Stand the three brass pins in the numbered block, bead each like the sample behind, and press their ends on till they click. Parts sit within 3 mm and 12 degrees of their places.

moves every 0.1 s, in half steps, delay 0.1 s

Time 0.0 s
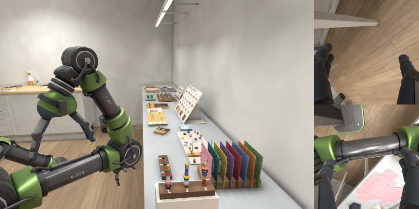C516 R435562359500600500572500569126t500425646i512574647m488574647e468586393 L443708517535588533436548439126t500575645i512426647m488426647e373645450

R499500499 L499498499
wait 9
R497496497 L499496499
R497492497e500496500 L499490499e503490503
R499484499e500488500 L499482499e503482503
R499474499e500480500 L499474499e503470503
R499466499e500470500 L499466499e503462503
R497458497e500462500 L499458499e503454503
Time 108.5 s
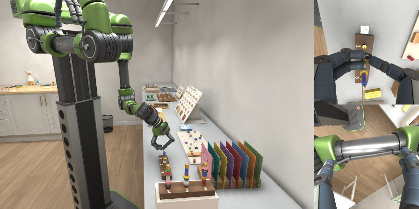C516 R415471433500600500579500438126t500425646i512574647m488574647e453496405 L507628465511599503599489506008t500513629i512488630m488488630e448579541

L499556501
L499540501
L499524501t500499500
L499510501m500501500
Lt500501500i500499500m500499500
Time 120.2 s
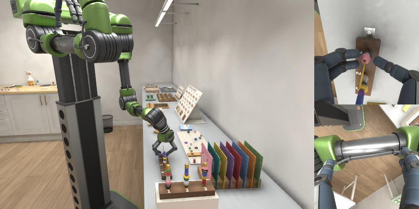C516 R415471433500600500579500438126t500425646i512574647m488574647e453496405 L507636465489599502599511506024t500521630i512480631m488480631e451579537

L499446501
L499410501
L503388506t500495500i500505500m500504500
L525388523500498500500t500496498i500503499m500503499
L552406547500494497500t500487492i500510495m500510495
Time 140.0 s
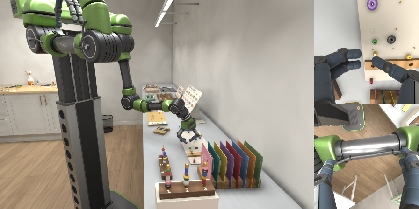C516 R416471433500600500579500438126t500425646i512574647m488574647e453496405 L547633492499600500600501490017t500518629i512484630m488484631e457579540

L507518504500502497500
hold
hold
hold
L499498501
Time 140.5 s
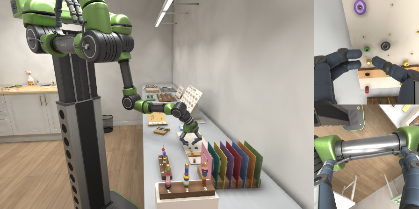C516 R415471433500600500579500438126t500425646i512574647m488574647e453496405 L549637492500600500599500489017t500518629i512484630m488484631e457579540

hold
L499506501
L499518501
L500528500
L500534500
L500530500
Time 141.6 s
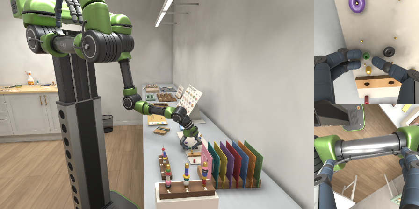C516 R416471433500600500579500438126t500425646i512574647m488574647e453496405 L549644492500600500599500489017t500518629i512484630m488484631e458579539

L497500500
Lt500496500i500504500m500504500
Lt500495500i500505500m500505500
Lt500495500m500505500
Lt500495500i500505500m500505500
Lt500495500i500505500m500505500
Lt500501500i500499500m500505500
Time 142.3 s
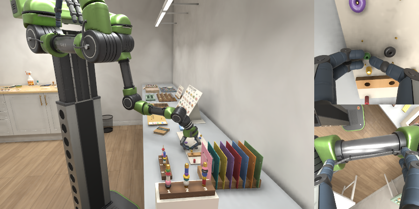C516 R416471433500600500579500438126t500425646i512574647m488574647e453496405 L549644492500600500599500489007t500513629i512488631m488489631e458579539

Lt500501500i500499500m500505500
Lt500498499i500502499m500500499
hold
hold
L497482500
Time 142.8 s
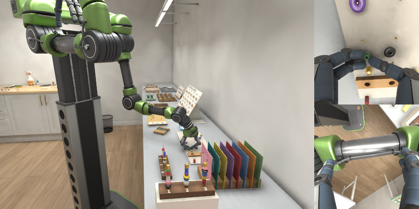C516 R416471433500600500579500438126t500425646i512574647m488574647e453496405 L549644492500600500599500489004t500511630i512488631m488493630e458579539

L496462499
L481442491
L464432478500498500500
L439428461500496500500
L417430446
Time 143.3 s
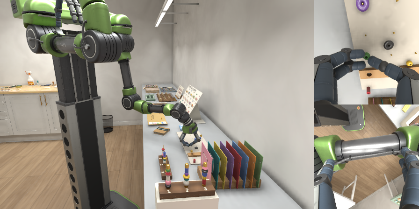C516 R416471433500600500579500438126t500425646i512574647m488574647e453496405 L546635490500600500599500489004t500511629i512488631m488492630e455579540

L403434437
L399438433
L396444430
L396450430
L393458430
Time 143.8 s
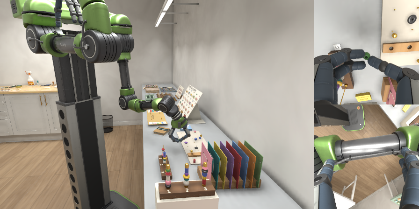C516 R415471433500600500579500438126t500425646i512574647m488574647e453496405 L526621476501600500600499491004t500511629i512488631m488492630e450579541

L396468433500502503500
L414482443500504503500
L437496459
L464502478
hold
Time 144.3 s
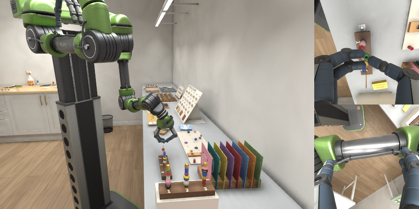C516 R415471433500600500579500438126t500425646i512574647m488574647e453496405 L508617463500600500599500489004t500511629i512488631m488492630e450579539

hold
hold
L500500503487500496500
L500500506476500491500
L500502508465500488500
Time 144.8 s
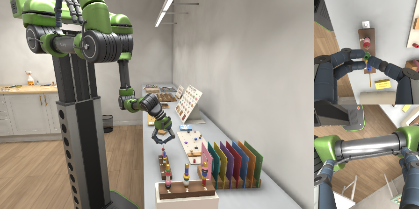C516 R416471433500600500579500438126t500425646i512574647m488574647e453496405 L507617462500600499599500489004t500511629i512488631m488492630e449579540

L499502510465500488500
L499504507474500490500
L499508504486500495500
L500512500
L500516500
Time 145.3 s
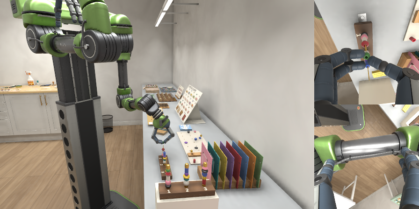C516 R415471433500600500579500438126t500425646i512574647m488574647e453496405 L507618463508597479599490490004t500511629i512488631m488492630e443580551

L499516501
L497518503
L497518503
L499516501
L499514501
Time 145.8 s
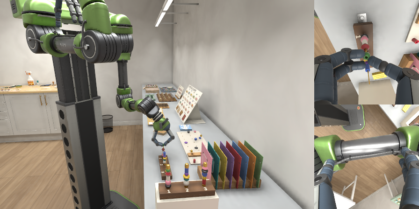C516 R415471433500600500579500438126t500425646i512574647m488574647e453496405 L507622463508597478599490490004t500511629i512488631m488492630e443580552

L499512501t500499500
L499510501t500499500i500501500
Lt500501500i500499500m500499500
Lt500502500i500498500m500497500
Lt500504500i500496500m500496500
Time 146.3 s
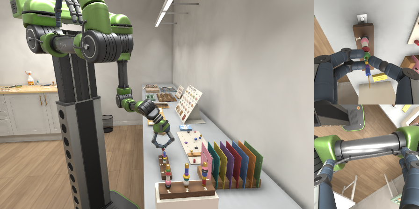C516 R416472433500600500579500438126t500425646i512574647m488574647e453496405 L507624463508597478599490490005t500511630i512488632m488491630e443580552

Lt500505500i500495500m500495500
Lt500505499i500497499m500494500
hold
Lt500502500m500497501
hold
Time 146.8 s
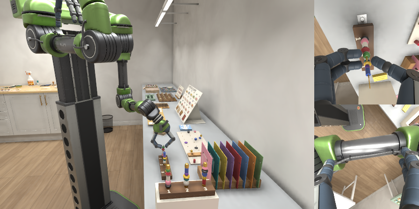C516 R415471433500600500579500438126t500425646i512574647m488574647e453496405 L507624463508597478599490490017t500518629i512484631m488484630e443580552

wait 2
L499472501
L506446500t500499500
L538432494506502503500t500496498i500503499m500503499
L577442489512506505500t500499500i500501500m500501500
L608476485516508509500t500495497i500504498m500504498
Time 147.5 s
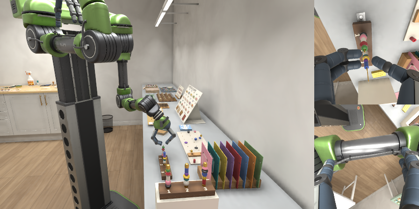C516 R415471433500600500579500438126t500425646i512574647m488574647e453496405 L509618463507597479599490490016t500517629i512484631m488484631e444580550

L624512483519510509500t500500501i500500501m500500501
L624548483519514509500m500500501
L620566484519516509500i500499501m500499501
L611578487519518506500
L603580488517516505500t500501500
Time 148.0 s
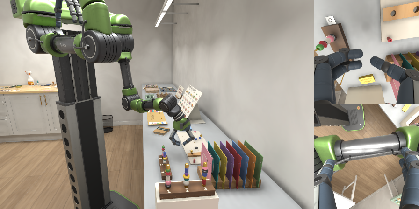C516 R416472433500600500579500438126t500425646i512574647m488574647e453496405 L536623459498600493598501479013t500515630i512485631m488485631e463576529

L577576489513514504500
L552564493509510502500
L524542497
hold
hold
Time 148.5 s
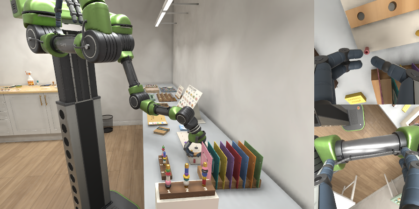C516 R416472433500600500579500438126t500425646i512574647m488574647e453496405 L549636458494600501596506472014t500516630i512485631m488485631e472572522

hold
hold
hold
L500512500
L500524500
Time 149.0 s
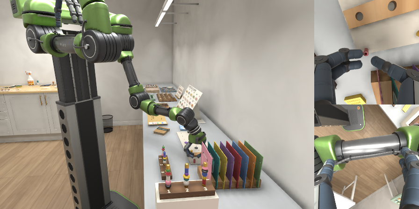C516 R415471433500600500579500438126t500425646i512574647m488574647e453496405 L549636458495600501596505472014t500516630i512485631m488485631e472572522

L500532500
L499532501
L499524501
L499516501
hold
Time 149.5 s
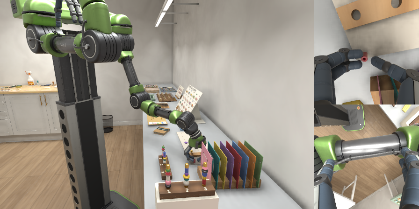C516 R416471433500600500579500438126t500425646i512574647m488574647e453496405 L550643458495600501596505472014t500516630i512485631m488485631e473572521

hold
hold
Lt500496500i500504500m500505500
Lt500495500i500505500
Lt500495500i500505500m500505500
Lt500495500i500505500m500506500
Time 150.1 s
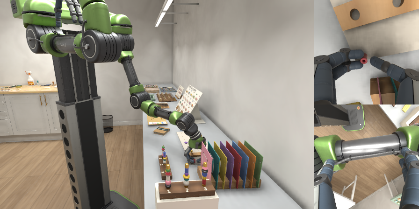C516 R416471433500600500579500438126t500425646i512574647m488574647e453496405 L550643458495600501596505472009t500514630i512488631m488488631e473572521

Lt500495500i500505500m500505500
Lt500500499i500503500m500505500
Lt500499499i500501499m500500499
Lt500499498i500501498
Lt500496498i500502498m500500499
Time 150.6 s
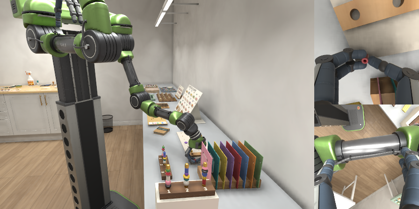C516 R415471433500600500579500438126t500425646i512574647m488574647e453496405 L550643458495600501596505472002t500511630i512491631m488494631e473572521

hold
hold
L499480501
L493462502
L469444504500498500500
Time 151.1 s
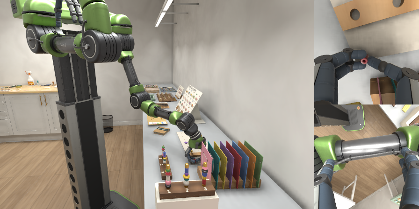C516 R416471433500600500579500438126t500425646i512574647m488574647e453496405 L550642458495600501596505472000t500509629i512491631m488493631e473572521

L441436503501496501500
L415432496500494500500
L403432482
L401434464t500498500
L404438448501500501500
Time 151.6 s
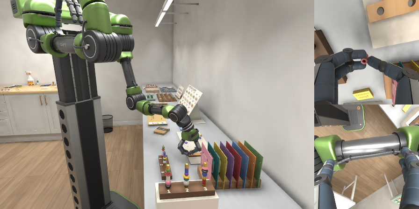C516 R415471433500600500579500438126t500425646i512574647m488574647e453496405 L538630457495600501597505474000t500509629i512491631m488493631e465575525

L410444432501502501500
L413450424
L413456421500504500500
L414464425
L428478443
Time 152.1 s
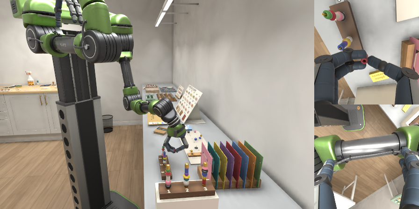C516 R416472433500600500579500438126t500425646i512574647m488574647e453496405 L517618441496600501596505473000t500509630i512491631m488493631e460574519

L447492460499502501500
L469500480
hold
hold
hold
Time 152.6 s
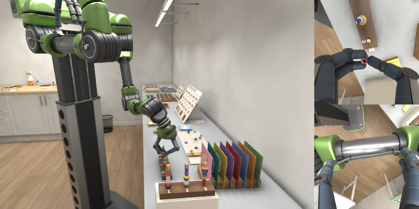C516 R415471433500600500579500438126t500425646i512574647m488574647e453496405 L508616434495600501596505472000t500509630i512491631m488493631e459574516

hold
hold
L506502505
L510504509
L510508509
L507512507
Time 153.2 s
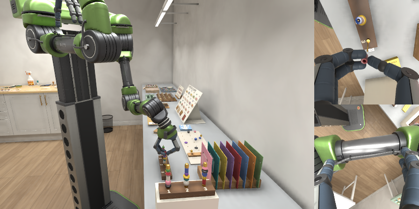C516 R415471433500600500579500438126t500425646i512574647m488574647e453496405 L510617434495600501596505472000t500509630i512491631m488493631e460574517

L502514504
L499514501
L499516501
L499520501
L499532501
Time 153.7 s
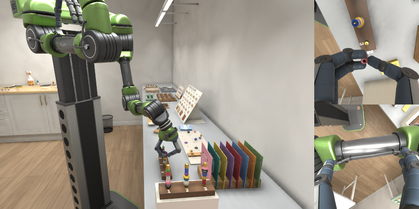C516 R415471433500600500579500438126t500425646i512574647m488574647e453496405 L510620434495600501596505472000t500509630i512491631m488493631e459574517

L499544501
L499556504
L499562504
L499562504500500500500
L499556501
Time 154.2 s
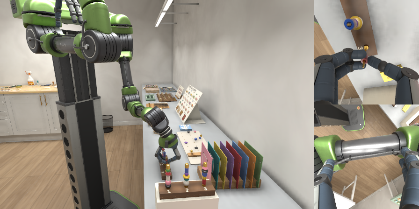C516 R415471433500600500579500438126t500425646i512574647m488574647e453496405 L510629435495600501596505472000t500509630i512491631m488493631e459574518

L499540501
L499524501i500502500
L499510501t500499500i500501500
Lt500501500i500499500m500499500
Lt500503500i500498499m500498500
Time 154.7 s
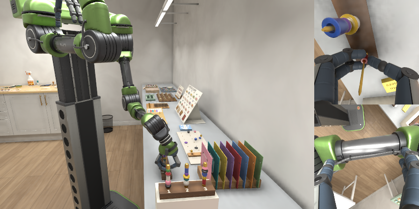C516 R415471433500600500579500438126t500425646i512574647m488574647e453496405 L510638435495600501596505472001t500509630i512491631m488493631e459574517

Lt500504500i500497499m500496500
Lt500505500i500496500m500495500
Lt500509500i500489500m500488500
Li500488500m500487500
Li500493500m500491500
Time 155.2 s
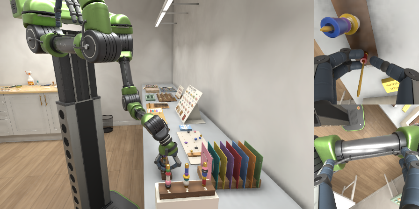C516 R415471433500600500579500438126t500425646i512574647m488574647e453496405 L510638435495600501596505472016t500517630i512483631m488485631e459574517

Li500499500m500498500
hold
Li500502500
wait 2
L499472501
L499440501
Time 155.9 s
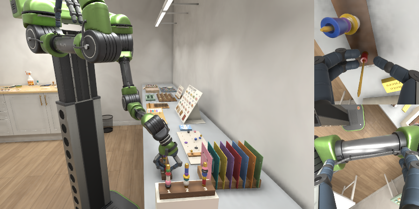C516 R415471433500600500579500438126t500425646i512574647m488574647e453496405 L510638435495600501596505472024t500521630i512480631m488480631e459574517

L499402501
L503382508t500495500i500504500m500504500
L519386536t500496498i500503499m500503499
L539408570t500487492i500509496m500509496
L563440597501500499500t500496498i500502499m500502499
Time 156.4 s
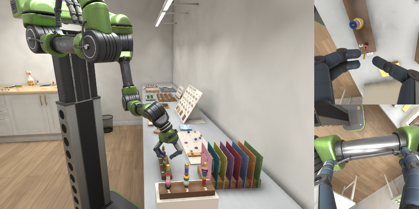C516 R415472433500600500579500438126t500425646i512574647m488574647e453496405 L512618437495600501596505472017t500517629i512483630m488483630e460575520

L582466606500498497500t500490495i500508497m500508497
L596490603500496497500t500505504i500498502m500499502
L605508595500496497500i500498502
L612524585500496497500
L616536578m500498501
